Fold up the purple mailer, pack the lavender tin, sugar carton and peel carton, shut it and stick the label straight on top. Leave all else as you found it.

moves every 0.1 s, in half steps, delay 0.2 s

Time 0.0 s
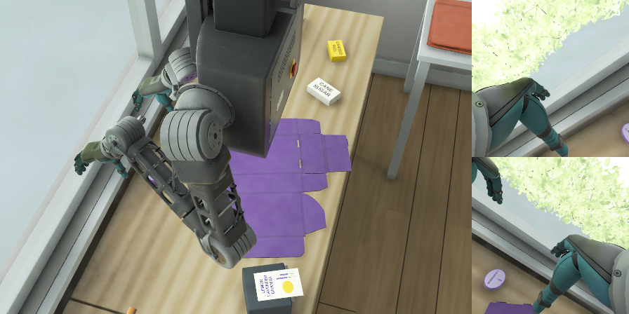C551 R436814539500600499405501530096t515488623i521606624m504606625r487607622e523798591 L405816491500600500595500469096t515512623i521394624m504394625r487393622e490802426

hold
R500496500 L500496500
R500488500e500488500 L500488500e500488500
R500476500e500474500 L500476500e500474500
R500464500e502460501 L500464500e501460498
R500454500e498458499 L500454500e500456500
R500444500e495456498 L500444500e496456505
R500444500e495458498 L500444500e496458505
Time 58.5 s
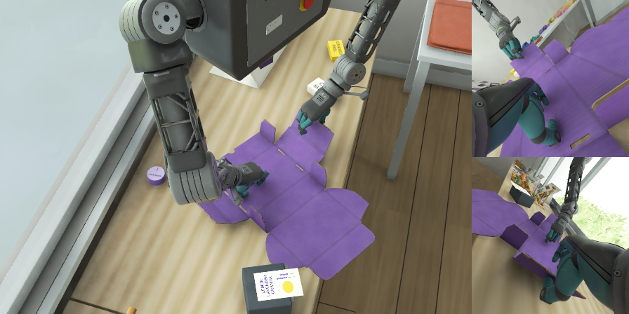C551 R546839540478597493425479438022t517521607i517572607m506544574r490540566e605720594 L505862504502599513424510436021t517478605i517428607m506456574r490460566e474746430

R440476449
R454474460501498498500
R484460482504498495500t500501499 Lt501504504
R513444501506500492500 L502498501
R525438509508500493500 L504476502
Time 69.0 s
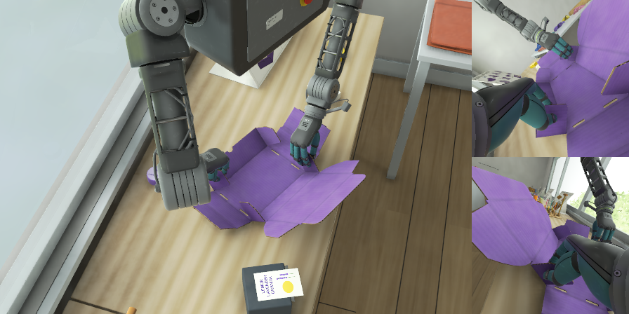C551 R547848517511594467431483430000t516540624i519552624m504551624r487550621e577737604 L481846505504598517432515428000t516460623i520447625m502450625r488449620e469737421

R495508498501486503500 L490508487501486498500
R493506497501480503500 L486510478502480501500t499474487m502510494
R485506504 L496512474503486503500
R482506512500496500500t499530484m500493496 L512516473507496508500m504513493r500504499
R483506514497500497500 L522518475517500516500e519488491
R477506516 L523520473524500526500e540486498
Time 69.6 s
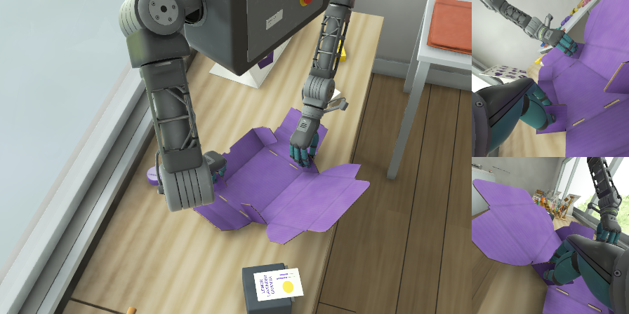C551 R547848517512594469438483423000t516540624i519553624m504551625r487549621e571738607 L480846502501598520439516422000t514460623i520448625m501449625r488447620e472734419

R475508517490500493500 L521524472528500530500
R476512515481500483500e420512521 L522526475529500533500
R470514519474500475500e395516519 L519526478533500534500t500476489r501503499
R468520523470500469500t498531484m501494497 L519530478536500538500e572512560
R466526527470502469500 L517530481535498535500e536524558
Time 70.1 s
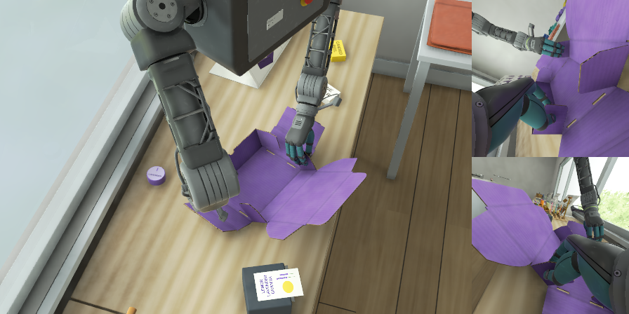C551 R544848519521589460437482425000t516540624i519552624m503551624r487550622e556740612 L484849498479589541435519427000t514459622i520447625m501449625r487449620e490731423

R466530527476502474500t503530484i500484492m501492496e429522477 L509520489522498523500e512522536
R472532525482500481500e457522470 Le500512515
R479530517482500481500e470526460 L496504498m504512493r501504498
R485524513480500480500i491485493e476526456 L496502498e492500494
R490520509489500486500e486520467 L498502499e494502495
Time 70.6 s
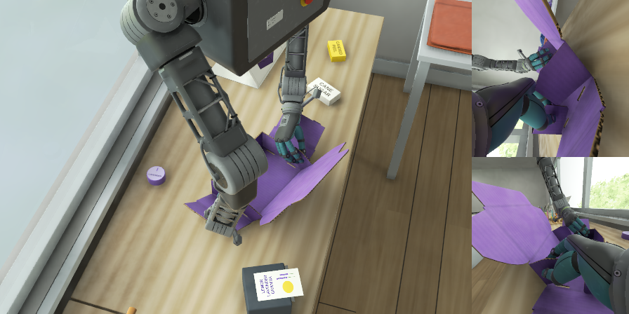C551 R540850523540570442432480429000t524541623i529553625m504552625r487550622e540744608 L487852495462573557431519430000t514460623i520447625m501449625r488448621e495734430

Le495502498
Ri495482492
hold
hold
R497508497514496513500e515494511 L496506494500494500500
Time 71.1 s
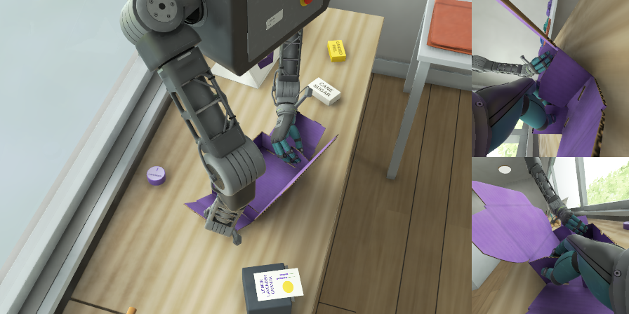C551 R540851524546562437431480430000t524543622i520554625m504552625r487551622e538746605 L487851495462573557431519430000t514460623i520448625m501449625r488448621e494733429

R499502488532488532500e540480533 L492508488500486500500e498504504
R495502491535488535500e543480532 L490510487500484500500t500476489m504513492r500506497e493504501
R484510502e520492513 Le490506498
R475516513e499502497
R471520516 L494510495t503475488i500516492m504515491r502508496e487506499
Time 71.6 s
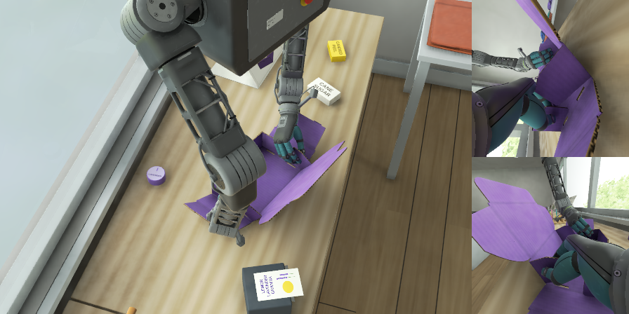C551 R541850522538578450440480423000t524543622i517554625m504552625r487551622e544742611 L486852494458572555436519426000t512461623i520449624m501448625r487446621e494733429

R471524516502502501500 Le484508497
R477526516 L496508498m503513493
R478528514498500495500 L496506498t503475489m501511494e488504497
R483526510489500484500e481522465 L496504498m500510495e487504494
R484522506488502482500 L496502498e489504495
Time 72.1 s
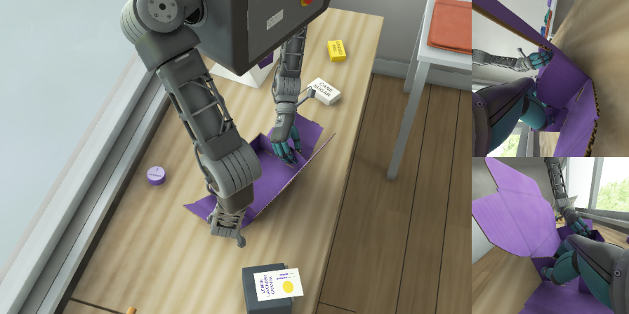C551 R538852525540576448439480423000t525545621i517555625m504553625r487550622e542743609 L486852493457572554437519425000t512461623i518449624m505449625r488447621e492734428

hold
R494514499501502498500 Lt504475489m501511494
hold
hold
Li501516492m503512493r501507496
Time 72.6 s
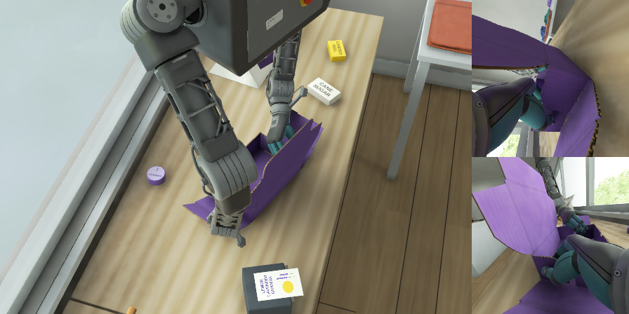C551 R537853526547568443437480425000t524545621i517555625m504553625r487550622e540746606 L486852493458573554436519425000t512461623i518449624m503449625r488447621e491734426

L496504498 B500500501
R495512498504502502500 L496504498501500498500 B500500504
R495514496504504502500 L496504500499502497500m500510495 B500500507
R496514494504506502500 L493504501499504497500 B500500511
R498512495504506502500 L493504501500506500500 B500500514
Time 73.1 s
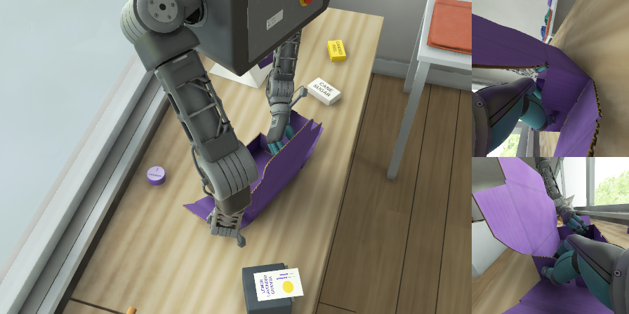C551 R537853525546568443438480425000t525545621i517555625m504553625r487550622e539746606 L486852493458573554437519425000t513461623i521449624m505449625r488448620e491734426

R499512493504508502500 L492504503500506500500 B500500518
R500512491504510502500 L491504505500508500500 B500500520
R500514491504510502500 L491504505501508498500 B500500522
R498514490504510502500 L489504504501510498500t504475489m501511494 B500500523
R498514490504510502500 L489504504501510498500 B500500523
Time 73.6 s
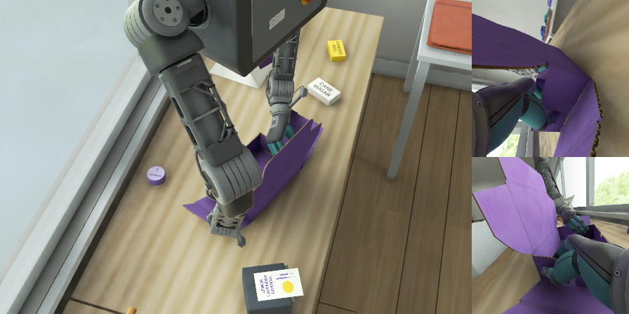C551 R537852525546568443438480425000t525545621i517555625m504553625r487550622e537746608 L486852493458573554437519425000t513461623i521449624m504449626r488448620e493735424

R500512491504510502500 L491504505500508500500 B500500523
R500512491504510502500 L491504505500508500500 B500500522
R500512491504510502500 L491504505500508500500 B500500521
R497514492504510502500 L492504503501508498500 B500500518
R496514494504508502500 L493504501501506498500t505475489i499515492m500510494r501507496 B500500515
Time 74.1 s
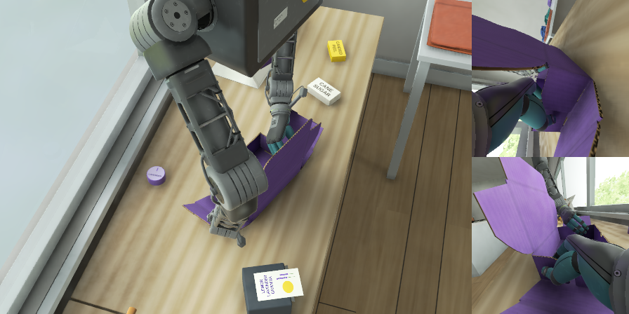C551 R537852525547568443438480424000t524545621i517555625m504553625r487550622e534746609 L485852493458573554436519425000t513461623i521449624m505449626r488448620e496736421

R495514496 L493504501 B500500512
R495512496504504502500 L496504500498502499500 B500500509
Lt506475489m502512493
hold
R494514499
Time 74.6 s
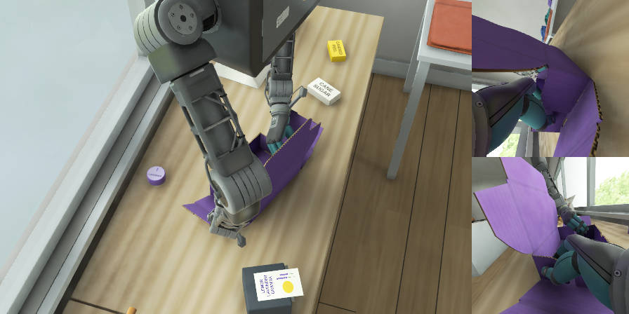C551 R537852525547568443438479424000t524545621i517555625m504553625r487550622e532747610 L486852493458573553437518425000t512461623i517449624m502449625r488448620e497736420

hold
hold
R499500497500500500500 L499500497500500500500t505482494i503512495m503510495r501505497
Lt501495499i501503499m501503499r500501499
Lt500501500i499499500m500499500r500499500
Lt500503500i498497500m499497500r500497500
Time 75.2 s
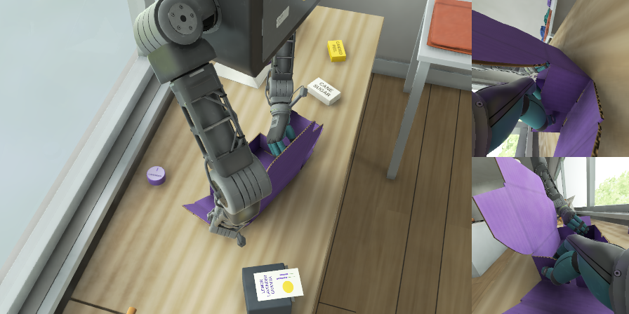C551 R537852525547567443438479424000t524544622i517555625m504552625r488549621e533746610 L486852493458573553436518425000t513462623i519449624m502449626r488447620e497736420

Lt500505500i499495500m499493500r500495500
Lt502513500i500486500m499484499r500492500
Li502488501m501488500
Lt502505501m501492500r500493501
Rt496527486i503481491r500498499 L498500499i503497501m502498500r500493501
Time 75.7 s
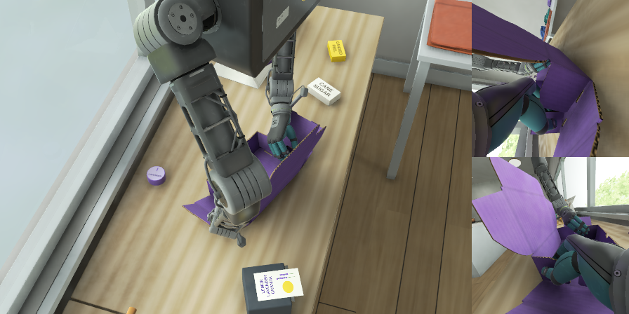C551 R537852525547568443438479424000t524544622i517555625m504552625r488549621e533746610 L486852493458573553437518425023t513474624i518436625m501435625r487439620e497736420

Lm502499500r500495501
L502492495t501500500i501498500m502499500r500496501
L514464478498500499500m501499500
L524438460495502496500t501498500i500501500m500501500r500503500
L520426454491506485500t501491498i500505499m500502499
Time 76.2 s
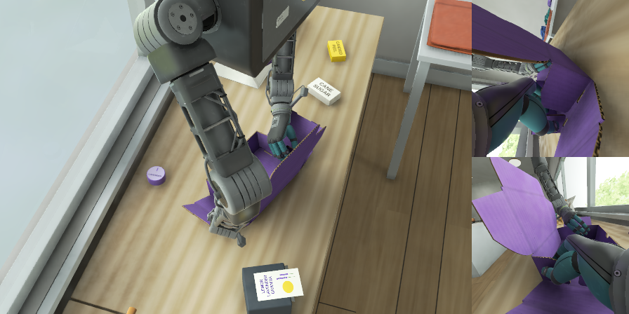C551 R537852525547568443438479424000t524545622i516555625m504552625r487549621e533746610 L487849492458573553437518425027t515474624i521432625m504432625r487431622e498734417

L506428463490512474500t500497500i500503500m500503500
L487436470486518463500t500492498i500504499m500503499
L476444474482522457500t499499501i500503501m500504501r500504500
L467454472481522454500t500499501m500504501
L462464463481518454500t500503501i500499500m500499500
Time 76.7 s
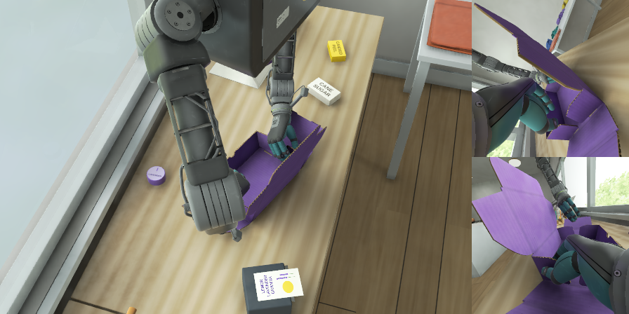C551 R537852525547568443438479424000t524544622i516555625m504552625r487549621e533746610 L489833483483586548434526430015t515466623i520437625m504436625r487436621e476721397

L454476451483510451500t501490497i500506498m500504498
L447488443482504448500t500499500i501502500m500502500
L441500436482500448500
L439510436483500451500
L442526434488500458500i500499500
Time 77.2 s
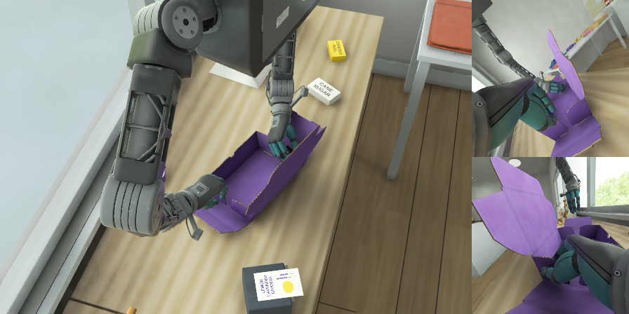C551 R537852525547568443438479424000t524545622i516555625m504552625r487549621e533746610 L478828470526591533442542430010t515465624i521440625m504440625r487439621e447716396

L446542439493500466500t500502500i500499500m500499500r500499500
Rt496527485r501499500 L458564451498500479500
L470580465502498490500
L486594483503498497500
L496594494
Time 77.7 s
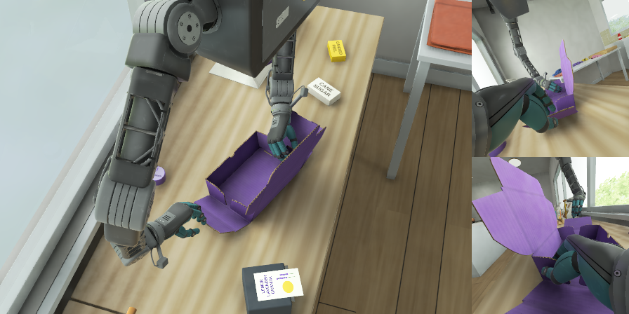C551 R537852525547568443438479424000t524545622i516555625m504552625r488549621e533746610 L467839456548583529455552427014t515468624i521439625m504439626r487438621e446729406

L501562503
L502526501
hold
hold
hold
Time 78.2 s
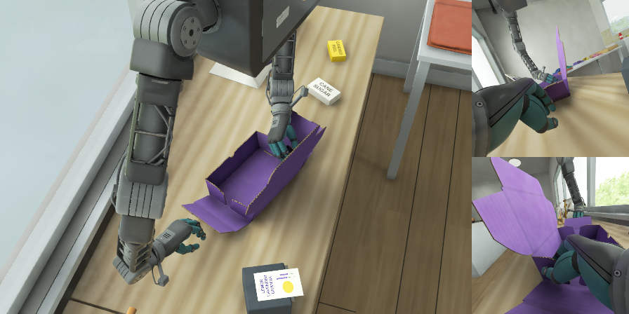C551 R537852525547568443438479424000t524545622i516555625m504552625r488549621e533746610 L467852455548582530455553428014t515468624i521439625m504439626r487438621e448741418

hold
R490510502t497529483i503480491
R487514501501500498500t497531482i503479490
R487518501500500496500
R486520502
R487520505t495529484m501490495r501495498
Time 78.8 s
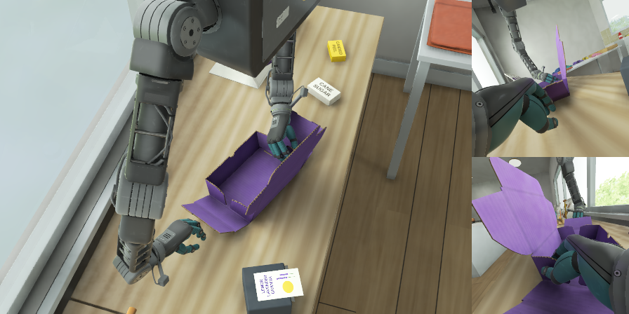C551 R537852524547568443438479424000t526544622i521555625m504552625r488549622e532747610 L467852455548583530455552428014t515468624i521439625m504439626r487438621e448741418

hold
R489520506
hold
hold
R489520506505502502500
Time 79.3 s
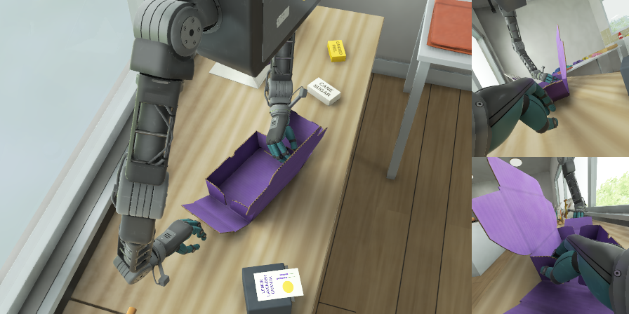C551 R537852524547568444439479424000t527544622i521555625m504552625r488549622e532747610 L467852455548583530455552428014t515468624i521439625m504439626r487438621e448741418

R489518506513502510500
R489518504513502510500
R490518502508502506500
R491518500507502503500
R491518500506502505500
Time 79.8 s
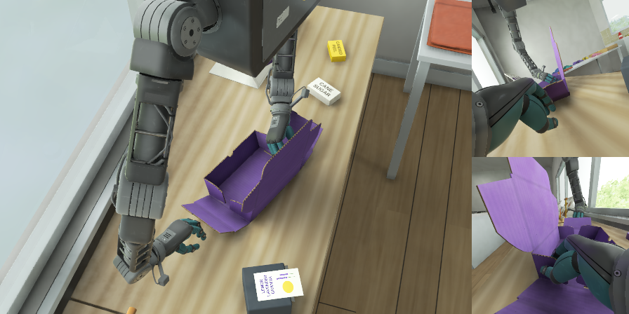C551 R536853525541575448440480423000t527545622i521555625m504552625r488549622e534745612 L467852455548583530455552428014t515468624i521439625m504439626r487438621e448741418

R491516500
R492516499504500502500
hold
hold
hold
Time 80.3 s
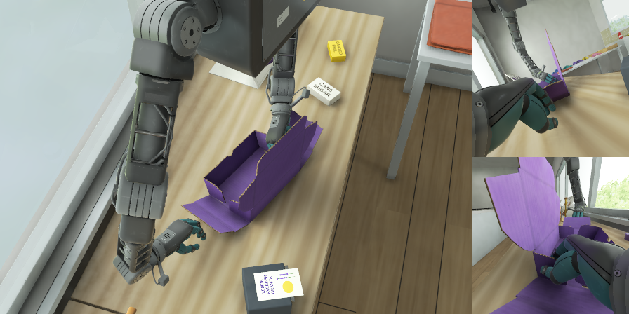C551 R535853526541576449440480423000t527545622i521555625m504552625r488548622e535745612 L467852455548583530455552428014t515468624i521439625m504439626r487438621e448741418

L495458496501502498500t500499500m500501500r500501500
L494418495
L501398503497502501500
L517406525498502505500t500506500i500494500m500494500r500494500
L534426550500502515500t500507500i500492500m500492500r500492500
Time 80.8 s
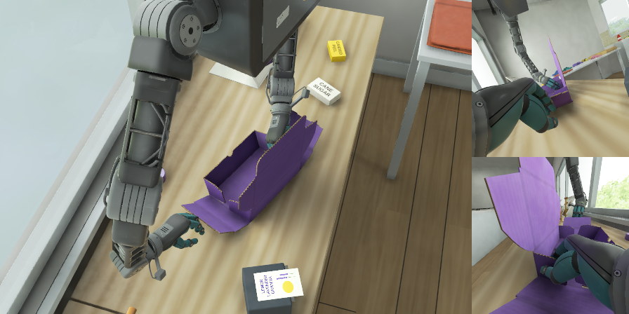C551 R535853525540576449440480423000t527545622i521555625m504551625r488547621e535745612 L467840455548583529454552428013t515467624i521439625m504440626r487439621e445729406

L547446562504502526500
L554468575511500538500t500503500e521470472
L554484579516500547500e539488480
L552500574517498551500
L547510567517494551500
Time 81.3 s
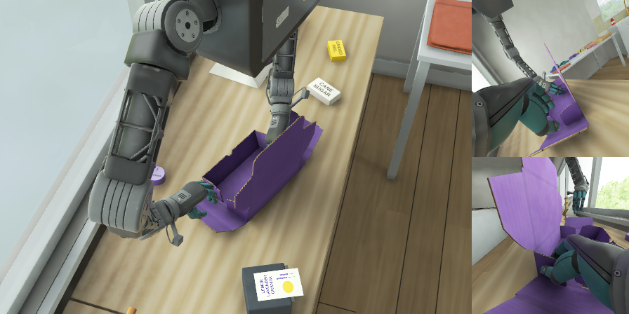C551 R535853525540576449440480423000t527545622i521555625m504551625r488547621e535745612 L479828474522591534439540431028t515474624i521431626m504432626r487431621e447718397

L542522554517486551500
L538530543517480549500
L534538531516476547500
L527542523515476544500t500499500i500501500m500501500r500502500
L511542516508484530500t501494499i499503499m500502499
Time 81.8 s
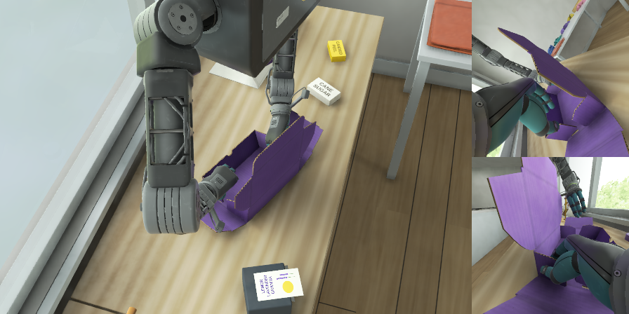C551 R535853525540576449440480423000t527545622i521555625m504551625r488547621e535745612 L486834486481587546435524428028t515474624i521431626m504432626r487431621e476722398

L492538514t500499500i500501500m500501500
L476536515t500496499i500502499m500501499
L480540520t500493498i500504499m500502499
L485544519t501491498i500506499m500503499
L488542523t500500501i500502501m500503501r500504500
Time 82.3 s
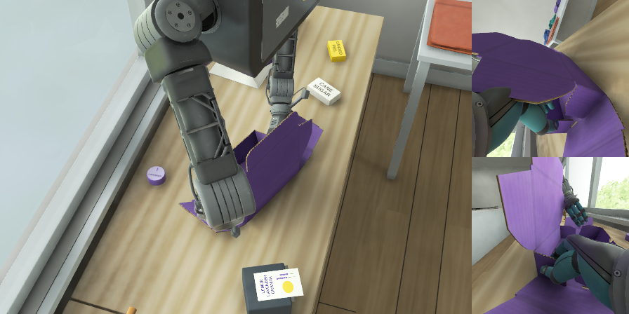C551 R535853525540576449440480423000t527545622i521555625m504551625r488547621e535745612 L484843490468583547437519424020t515469623i521435624m504434624r487433621e489728407

L488522512t499502502i500501501m500503501
Lt499502502i500502501m500503501r500505500
L497500497t500498501i500504500m500505500r500505500
Lt500496500i500505500m500505500r500505500
Lt500495500i500505500m500505500r500505500
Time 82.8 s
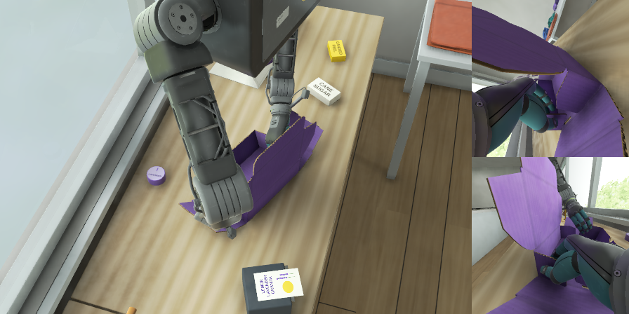C551 R535853525540576449440480423000t527546622i521556625m504551625r488547621e535745612 L482848493467582547438519424011t515467625i521440625m504440625r487439621e489733411

Lt500495500i500505500m500505500r500505500
Lt500495500i500505500m500505500r500505500
Lt500500499i500505500m500505500r501500500
Lt501490496i499504498m500502498r501502499
Lt503476489i499511494m500505496r501504498
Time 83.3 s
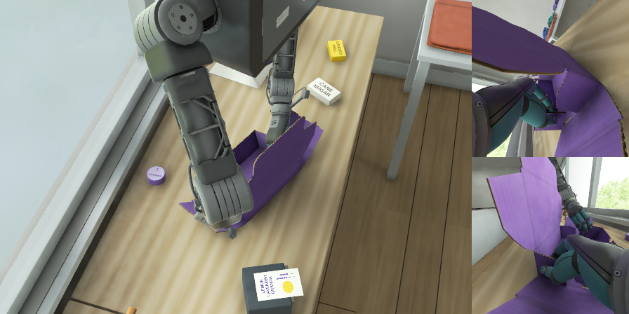C551 R535853525540576449440480423000t527546622i521556625m504551625r488547621e535745612 L482848493467582547438519424002t515464625i521448626m504446626r488443622e489733411

Lt505464482i499516491m501508495r500505498
L501500498502500501500t505465482i499518491m501510495r500506497
L503508493505500504500
L507514490507498508500t505468482i501519490m500511494r501507497
L510518487507498508500t505468483
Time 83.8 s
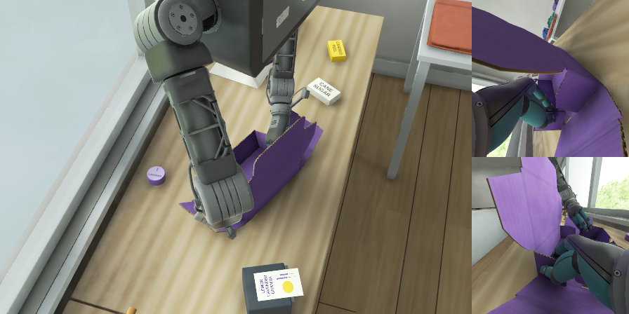C551 R535853525540576449440480423000t527546622i521556625m504551625r488547621e535745612 L482849492465580549437519425000t514459623i520448625m505445625r487443622e490734412

L509520489507500510500r501506498
R495514502501500498500 L508516488507500510500
R495514502496500494500 L504512491507498510500
R493514501495500491500 L503506493505498504500
R493514501495502491500 L502504495
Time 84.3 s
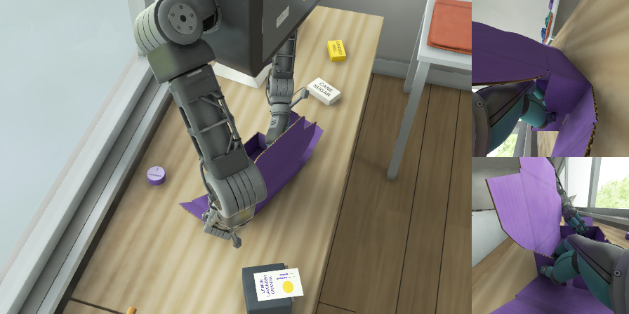C551 R535854525542574447440479423000t527545622i521556625m504551625r488547621e534746611 L484852491459574554436519426000t514459623i520448624m503446625r487443621e496736418

hold
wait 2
Lt504478490i500513494m501507496r501504498
Lt501495498i500503499m500502499r500501500
Lt500502500i500498500m500499500r500498500
Lt500503500i500496500m500497500r500496500
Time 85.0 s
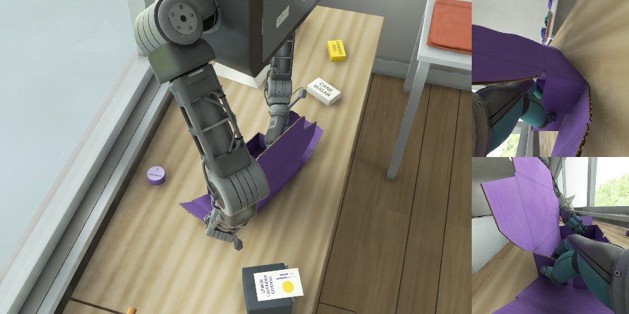C551 R535854525544571445439479424000t527545622i521555625m504551625r488547621e533746610 L484852491459573555436519426000t514459623i520448625m504445625r488443621e496736419

Lt500506500i500493500m500493500r500495500
Lt501513500i500487500m500487500r500490500
Lt501511501i501490501m500491501r500493500
hold
hold
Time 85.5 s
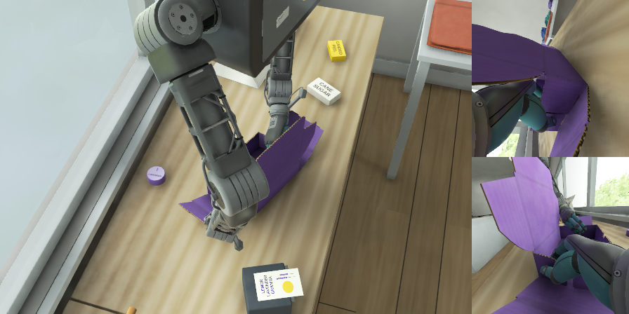C551 R535853525544571445439479424000t527545622i521555625m504551625r488547621e533746610 L484852491459573554436519426019t514470624i520437625m503435625r487434622e496736419

Li500499500
L501490494i500498500m501499500r500499500
L512460479498504499500
L519432467495508496500t501497500i500501500m500501500r500503500
L513424462490512483500t501491498i500506499m500504499
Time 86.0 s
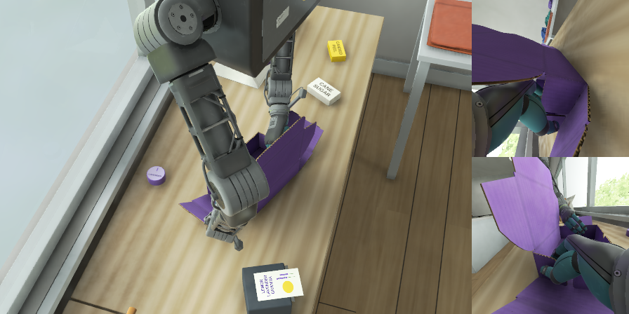C551 R535853525544571445439479424000t527545622i521555625m504551625r488547621e533746610 L485851490459573554436520426027t515474625i521432625m504432626r487432622e496733416

L497428472486516472500t500497500i500501500m500501500
L480436476481520463500t501491498i500505499m500503499
L473446477479522458500t500499501i500504500m500505500r500504500e343470450
L463458470480520456500t500499500r500504500e345478475
L458468462479516453500t500501500i500499500m500500501e365480492
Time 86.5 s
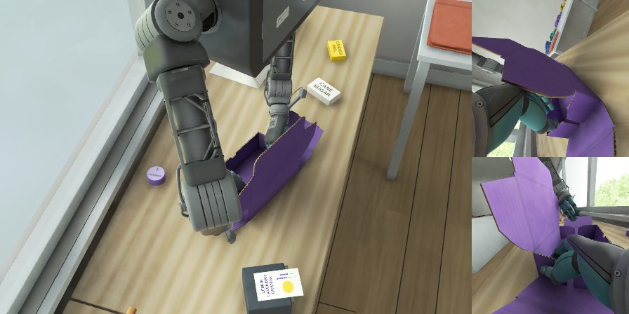C551 R535854525544571445438479424000t527545622i521555625m504551625r488547621e533746610 L486832482488587548431527433013t516465623i521438625m504436625r487436622e472721397

L450480451480510452500t501489497i500505499m500502499
L444492444481504450500t499500500i500501500m500501500
L440504438481500450500t500494498i500504499m500503499
L436514437482500452500t499506502i500498501m500500501
L439528436487500459500t500499500i500501500m500501500
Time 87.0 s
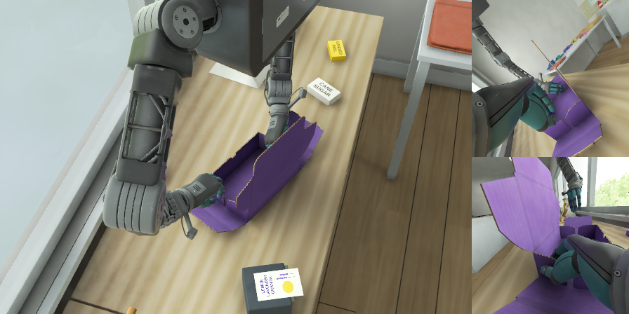C551 R535853525544571445439479424000t527545622i521555625m504551625r488547621e533746610 L475828469529590532440543432007t515462623i521441624m504440625r487439621e447718397

L445544442493500471500t500498500
L458566453499498482500t500499500i500501500m500500499
L471582467502498490500t500504501i500498500m500499500
L488592484t500506502i500497501m500498501r500499500
L497588497t500505501
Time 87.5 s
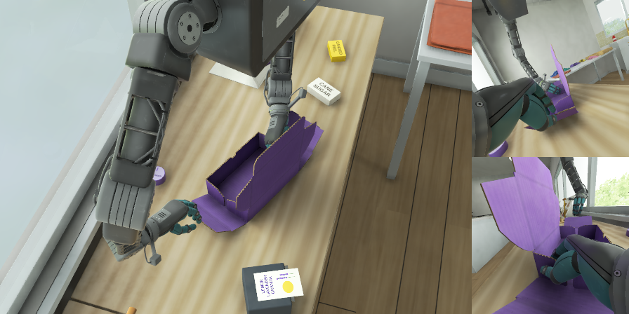C551 R535854525544571445439479424000t527545622i521555625m504551625r488547621e533746610 L464839457549583528452552430006t515462623i521442625m504440625r487439621e446732409

L502558501m500499500
L502524501
hold
hold
L527496527497502503500t500504500i500496500m500496500r500496500
